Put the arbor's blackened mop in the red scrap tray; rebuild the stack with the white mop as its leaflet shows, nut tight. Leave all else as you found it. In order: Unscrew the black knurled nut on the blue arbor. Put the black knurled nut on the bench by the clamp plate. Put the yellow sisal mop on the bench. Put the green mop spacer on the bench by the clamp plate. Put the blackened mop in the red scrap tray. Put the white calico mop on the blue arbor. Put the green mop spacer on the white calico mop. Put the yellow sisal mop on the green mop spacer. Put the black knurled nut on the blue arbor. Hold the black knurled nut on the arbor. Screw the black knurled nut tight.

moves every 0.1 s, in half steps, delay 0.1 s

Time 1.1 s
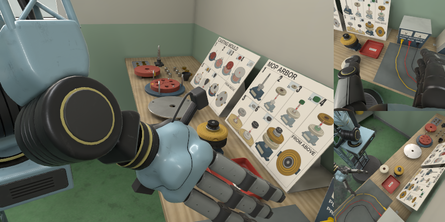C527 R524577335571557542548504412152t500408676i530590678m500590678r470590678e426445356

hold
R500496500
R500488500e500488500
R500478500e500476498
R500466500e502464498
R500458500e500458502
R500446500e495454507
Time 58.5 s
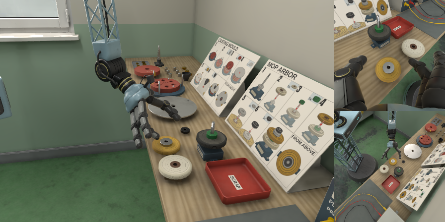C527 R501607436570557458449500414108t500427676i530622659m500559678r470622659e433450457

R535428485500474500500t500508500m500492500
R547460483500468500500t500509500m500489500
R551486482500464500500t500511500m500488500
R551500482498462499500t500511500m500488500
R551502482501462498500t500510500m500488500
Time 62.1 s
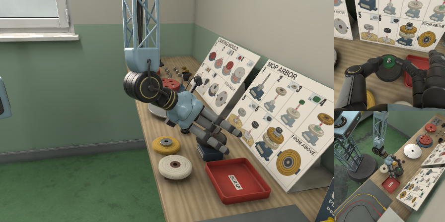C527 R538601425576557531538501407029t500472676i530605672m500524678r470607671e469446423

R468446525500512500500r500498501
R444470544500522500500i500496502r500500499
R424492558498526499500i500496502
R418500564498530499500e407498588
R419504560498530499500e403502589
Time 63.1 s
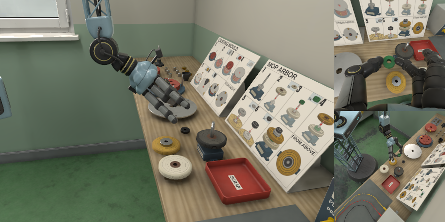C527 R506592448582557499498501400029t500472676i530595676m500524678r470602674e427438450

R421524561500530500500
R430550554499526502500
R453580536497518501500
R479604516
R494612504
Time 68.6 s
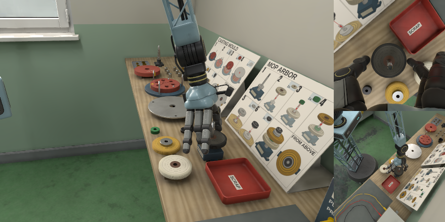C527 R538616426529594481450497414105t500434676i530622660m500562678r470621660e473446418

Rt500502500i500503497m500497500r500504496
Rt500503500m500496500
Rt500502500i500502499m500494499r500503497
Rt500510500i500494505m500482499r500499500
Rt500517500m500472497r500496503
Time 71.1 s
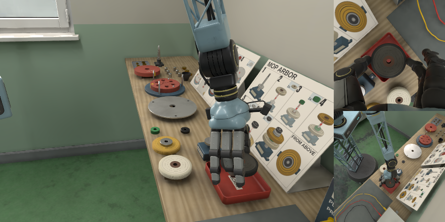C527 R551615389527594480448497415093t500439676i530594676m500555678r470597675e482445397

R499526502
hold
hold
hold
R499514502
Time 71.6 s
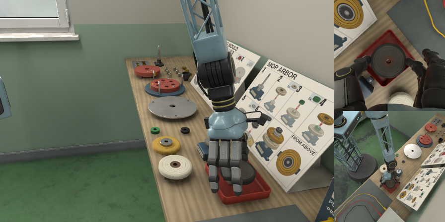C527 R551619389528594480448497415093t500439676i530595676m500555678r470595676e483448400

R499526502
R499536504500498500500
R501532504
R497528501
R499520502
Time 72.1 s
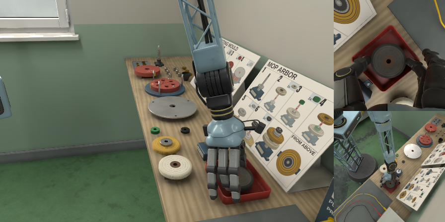C527 R551626390528594480449497414093t500439676i530595676m500555678r470595676e485454404

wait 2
R501498498
hold
Rt500515500m500477498r500499500
Rt500505500m500492500r500499500
R500498500t500499500m500501500r500501500
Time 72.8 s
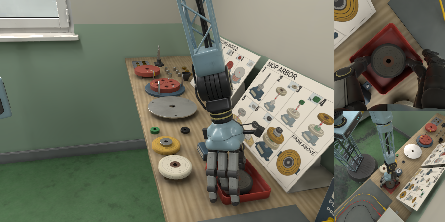C527 R551628390528594480449497414094t500438676i530595676m500556678r470594676e486456407

R500496500r500501500
Rt500499500
Rm500501500
R500494500t500497501m500502500
R500476500t500491501i500510495m500508500r500509495
R498452499t500488500i500517491m500511500r500517491
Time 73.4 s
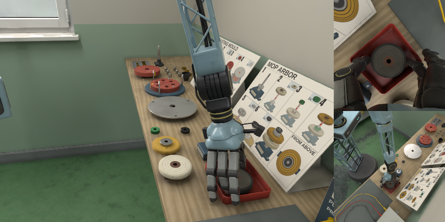C527 R551626390528594480449497414100t500435676i530595676m500559678r470596676e485454405

R496424501i500517490m500510500r500520488e472438460
R489408500495498502500i500516489r500517488e462426457
R467420503481496506500i500514489r500512490e458440487
R446448504469494508500t500500499r500509493e458464530
R428480511464488504500i500507495e460488564
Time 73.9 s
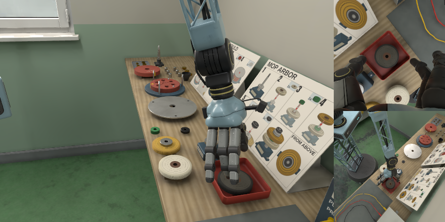C527 R548609389527593476450492414122t500424676i530617663m500569678r470619662e478441399

R428496511465482498500t500502500r500503498e465500575
R432502508471478492500t500502500i500502499e464506576
R440504506477478488500t500503500e464506570
R445504510483480483500e463508568
R452504510490482481500
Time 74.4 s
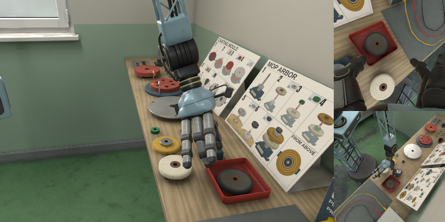C527 R530606391538582457464470412119t500427676i530624658m500569678r470625657e466440419

R456502510495484479500
R454502509497486473500e488514534
R448504514501488468500e502522524
R446504519505494463500e508532532
R444504525510500461500
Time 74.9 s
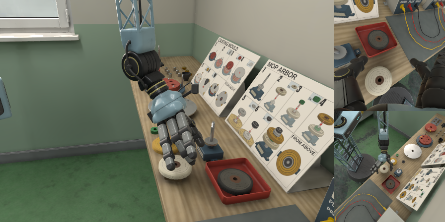C527 R518606395560570461469475408118t500428676i530624658m500569678r470625657e463444428

R446510526511506462500
R450522522512510466500
R463534514509510474500
R480542508503506484500
R493536502
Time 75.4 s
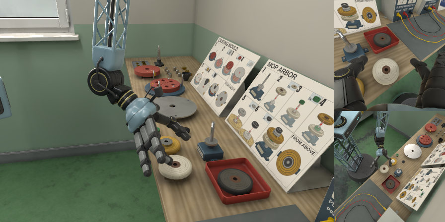C527 R507611400576554463460495409118t500428676i530624658m500569678r470625657e465461442

R498520499
hold
hold
hold
R500510500t500502500m500497500
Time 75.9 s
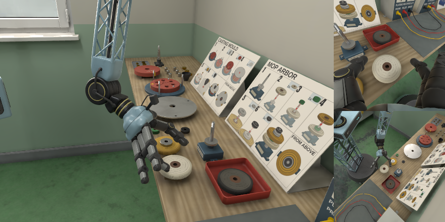C527 R507614400576553463459495409118t500428676i530624658m500569678r470625657e465464443

R500520500
R500526500t500508501i500498502m500487501r500497502
R500528500t500502500i500501499m500499500r500500499
R499528502t500504500i500501499m500494500r500500499
R499528502t500499499i500502498m500505499r500503497
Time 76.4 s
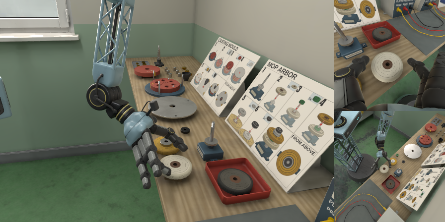C527 R507621401576553463459495409107t500432676i530623659m500563679r470619662e468471445

R499526502t500499500r500503497
R499522502t500499500m500499500r500506495
R499514502t500504500m500494500
Rt500508500m500490500
Rt500511500m500489500
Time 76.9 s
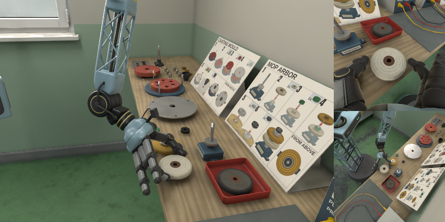C527 R507625401576553463459494409101t500435676i530622659m500559678r470624658e469475447

Rt500510500m500495500
Rt500497500m500499500
Rt500502501i500500499m500488500r500498501
Rt500510500i500497503m500476498r500495505
R500496500t500517500i500493505m500471497r500492506
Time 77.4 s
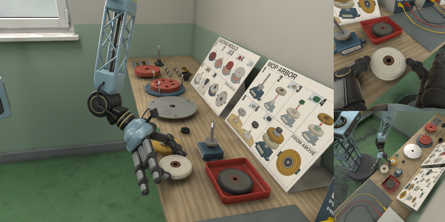C527 R507625401576553463459495409093t500437676i530619662m500554678r470622659e469475447

R500480500t500518500i500493506m500475497r500492506
R501456498t500523499i500492506m500471496r500492506
R501424498i500492505r500492505
R501402498i500493505m500471495r500492505
R506390502500498500500t500521499i500494504r500492505
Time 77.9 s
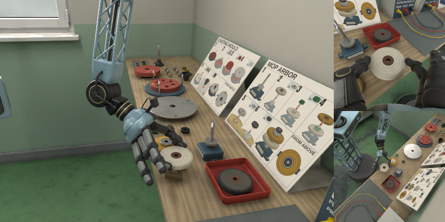C527 R507611401576553463459495409092t500438676i530608670m500553678r470610668e464460442

R513392507500492500500i500494504r500492505
R531410513501480498500i500498501r500492505
R554436521501464498500r500492504
R568466529500454500500i500500499m500470495r500492504
R576488531500452500500i500498501r500494503
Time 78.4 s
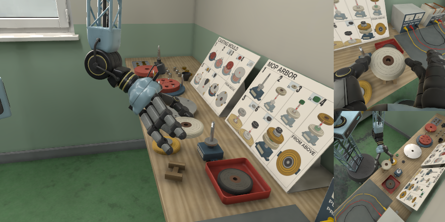C527 R517591406582553481481495402092t500438676i530604672m500553678r470598675e458439428

R576498531501450498500i500496502
R578502532501448498500i500495503
R578502532502448501500e545510444
R578502532502450501500
R581510535502458501500
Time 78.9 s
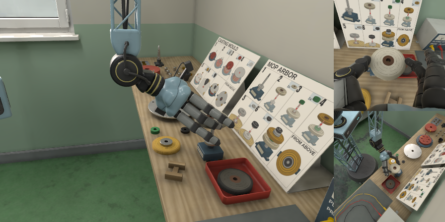C527 R537591415583553517524494403092t500439676i530599675m500554678r470595676e468440416

R586520539502468501500
R575524535500482500500
R552520527500492500500
R526512516
hold
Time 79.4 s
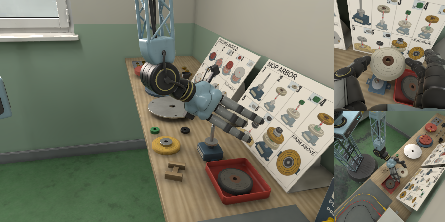C527 R552595423580553529538494408092t500438676i530599675m500553678r470595676e476445411

hold
R499500502
hold
hold
R480502502
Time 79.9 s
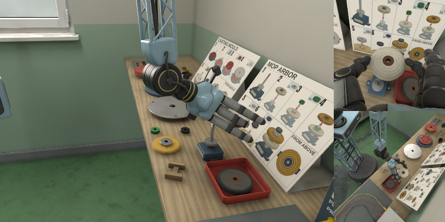C527 R552596423579553530538495408092t500438676i530599675m500553678r470595676e476445411

R457504506e491502518
R440504508e487502525
R435506509e487502525
R451508506
R471512504
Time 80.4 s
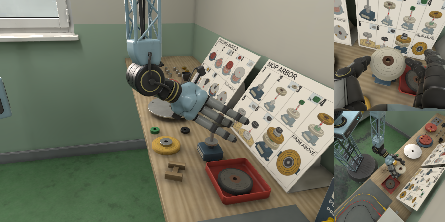C527 R539597425579553530538495408092t500438676i530599675m500553678r470595676e473445416

R489516502
R497518501
R501526498
R501536498
R500544500
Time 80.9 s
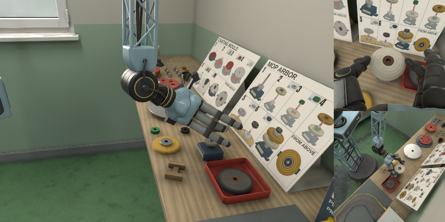C527 R538603425579553530538495408092t500438676i530599675m500553678r470595676e477451418

R500548500
R500550500e523554519
R500550500
R499540502
R500528500
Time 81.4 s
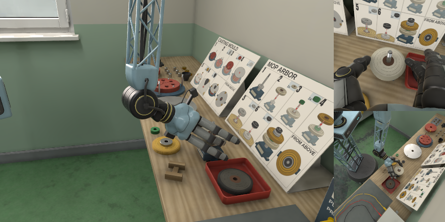C527 R538615425579553530538495408092t500438676i530599675m500554678r470595676e482464422

R500514500
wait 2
Rt500510500m500484499
Rt500500499m500499500
R500500500t500499500m500501500
hold
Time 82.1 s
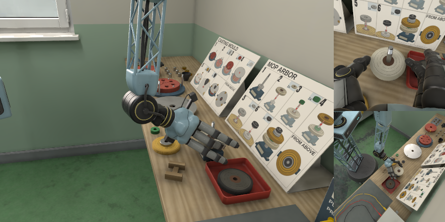C527 R538617425580553530538495408094t500437676i530599675m500555678r470595676e483466422

R500498500t500499501
R500494500m500501500
R496478499t500495501i500502499m500505500r500502499
R487460500t500485501i500513492m500513500r500515492
R463448514502508501500t500486500i500515491m500515500r500520489
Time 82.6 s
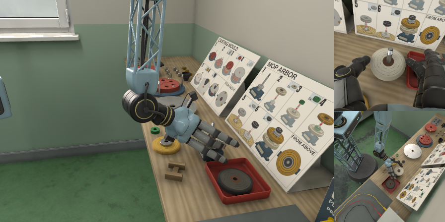C527 R537614425579553530538495408102t500433677i530600675m500558678r470596676e481461421

R441452534502518501500t500494499i500523483m500496500r500526482e442448539
R424470558501528503500t500503499m500489500e427464568
R416490570501532503500t500508499r500511491e424482583
R411502572503534503500m500492500e423494585
R411504572503536503500t500508500m500492500
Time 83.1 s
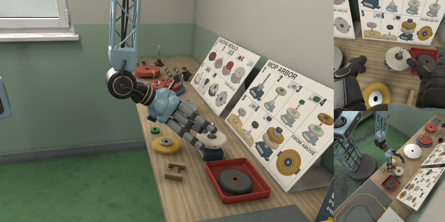C527 R521606436583554515520497402105t500428676i530624657m500557678r470624657e465453436

R410502574501536503500t500509500m500490500
R409502576501536503500t500511500m500489500
R409508576503536503500t500512500m500488500
R412518575503536503500t500511500m500488500
R428544559501528504500t500510500m500495500
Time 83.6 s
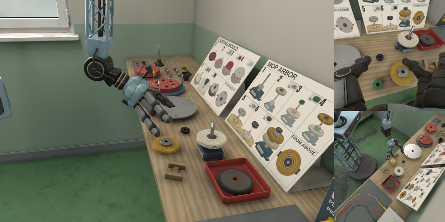C527 R498607454582556491489500401077t500441676i530625657m500542678r470625657e447454452

R452574538499518502500t500509500m500495500
R479580516499510502500t500509500m500498500
R494564506t500510500
R498534499t500511500
R499514497t500502499i500499501m500495499r500499501
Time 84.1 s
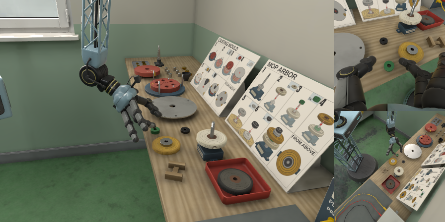C527 R489623461580557481477500403058t500455676i530625657m500536678r470625657e447469461

Rt500501500i500500501m500499500r500499500
R500500500t500502500
Rt500503500m500497500
R500508500t500501500m500499500r500501499
R500520500t500503500i500501499m500501500
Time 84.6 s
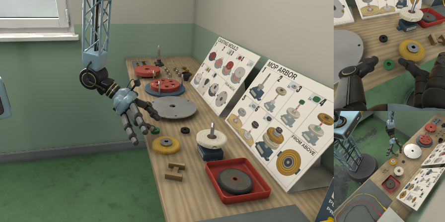C527 R489624461580557481477500403052t500459676i530623658m500534678r470623657e447469461

R500528500t500501500m500501500r500501500
R502528501t500504499i500501499m500495499r500499501
R501520498t500502500i500502498m500501500r500500501
R501510498m500499500
Rt500502500i500503497m500503500
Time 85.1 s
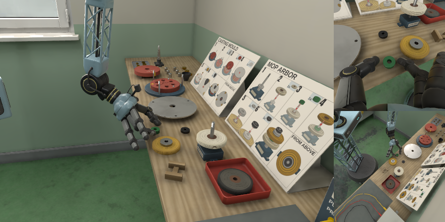C527 R489630460580557481477500403047t500462676i530622659m500532678r470624657e448475463

Rt500501500m500499500
Rt500504500m500496500
Rt500507500i500503497m500492500
Rt500510500m500490500
Rt500511500m500495500
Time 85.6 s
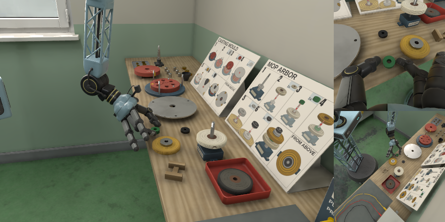C527 R489630460580557481477500403035t500468676i530621660m500526678r470625657e448475463

Rt500505500m500495500
Rt500500499m500498499
Rt500502499i500502498m500492498r500497503
Rt500505498i500498502m500488496r500493506
Rt500507498i500494505m500488496r500493506
R500498500t500508498i500492506r500492506
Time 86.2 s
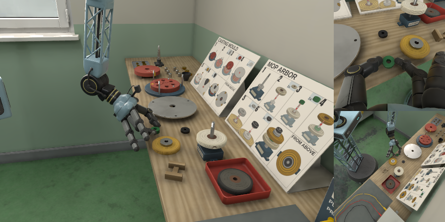C527 R489630460580557481477500403029t500470676i530619662m500523677r470621661e448475463

R500486500i500492506r500492506
R500468500i500493505m500490497r500492506
R500442500t500508498i500494504r500492505
R500420500i500495503r500492505
R500402500r500492505
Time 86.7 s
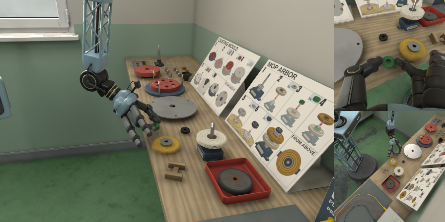C527 R489621460580557482477500403028t500471676i530608670m500523677r470609669e446465459

R501394498i500496502r500492505
R512396491500496500500i500496502
R523402483500492500500i500495502
R547428464501484498500i500495502
R569458448501476498500i500495502
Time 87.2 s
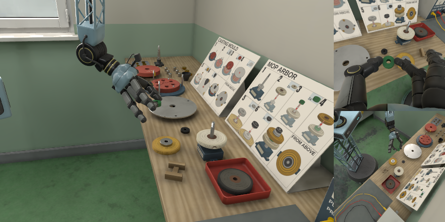C527 R492596458580558485482500402028t500471676i530601673m500523677r470600675e442441444

R584484436498470499500i500494503
R587496433500468500500
R585500433500468500500
R585502435500468500500
R585500435501468498500
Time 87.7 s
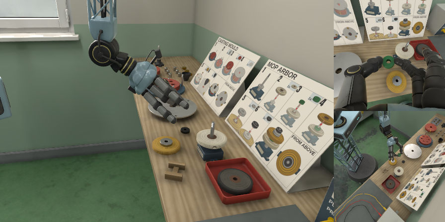C527 R511592445582557504505500400028t500471676i530595676m500523677r470600675e453437431

R585500435503468499500
R582502436502468501500
R579504439502470501500
R564512451500476500500
R538522471502484501500
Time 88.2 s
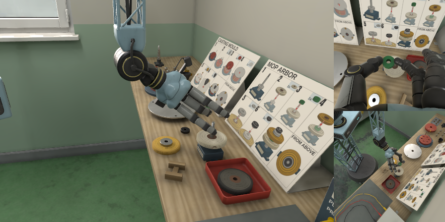C527 R534593428577557527533500406028t500471676i530594677m500523677r470600675e472438406

R517524489
R505514498
hold
hold
R500506500
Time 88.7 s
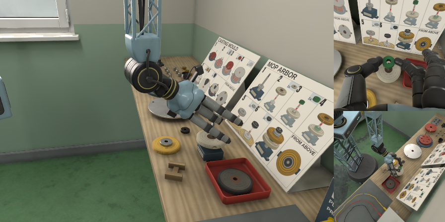C527 R538596425576557532538501408028t500471676i530594677m500523677r470600675e476441403

R501512498
R501516498
R501520498
R500530500e518532515
R500542500
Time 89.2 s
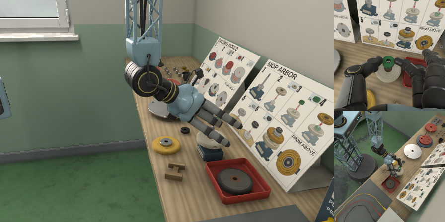C527 R538600425576557532538501408028t500471676i530594677m500523677r470600675e479446405

R500548500
R500546500
R500538500
R500528500
R500514500
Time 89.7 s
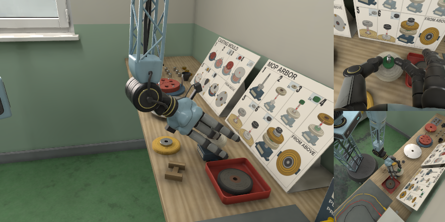C527 R538611425576557532538501408028t500471676i530594677m500523677r470600675e486456407

hold
hold
R500500500t500504499m500495499
R500498500t500499500m500499500
Rm500501500
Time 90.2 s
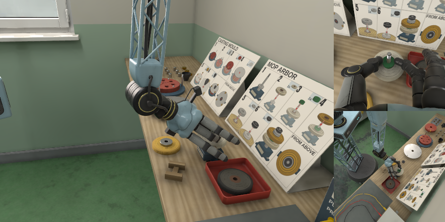C527 R538612425576557532538501408030t500470676i530594677m500523678r470600675e486457407

R500498500t500499500
R500496500t500499500m500501500
R500492500t500499500
R496478499t500495500i500502499m500505500r500502499
R491460497t500492500i500516491m500510500r500513492
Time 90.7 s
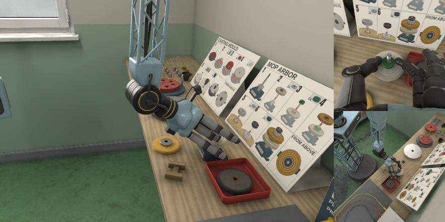C527 R538610425576557532538501408034t500468676i530595677m500526678r470600675e485455407

R477446500500508500500t500489500i500520488m500513500r500514491
R462444506500518500500t500488500i500520488m500513500r500514491e444444531
R452464515498530499500t500488500i500514490m500513500r500512491e443464558
R448486522498538499500t500487500i500511492m500512500r500511491e449488573
R448502522500540500500t500487500i500507494m500512500r500508493e453502579
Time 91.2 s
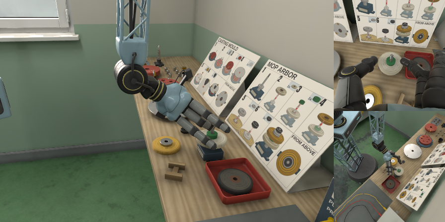C527 R528600427580557517521501402068t500453676i530620661m500544678r470619662e473444415

R448504522500542500500t500487500m500512500e454504577
R445504523498542499500t500488500i500502498m500512500
R445504523498542499500t500488500m500512500r500501499
R445504523498542499500t500488500m500512500
R448504522497542501500t500488500m500511500
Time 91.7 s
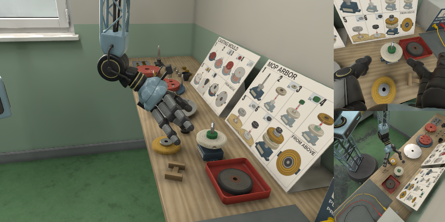C527 R515600431581557489485501401104t500435676i530624657m500562678r470624657e462445432

R447504524497542501500t500493500
R448508522499542502500
R450524521500540500500
R455546520500536500500
R470576513497524501500
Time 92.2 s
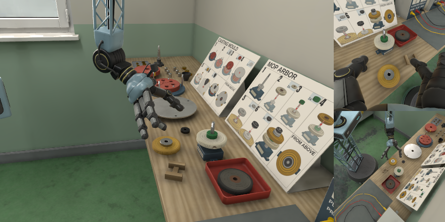C527 R502605436572557462453501412117t500429676i530624657m500569678r470624657e456451442

R487590506
R498580499
R498556499
R497528501502500501500
hold
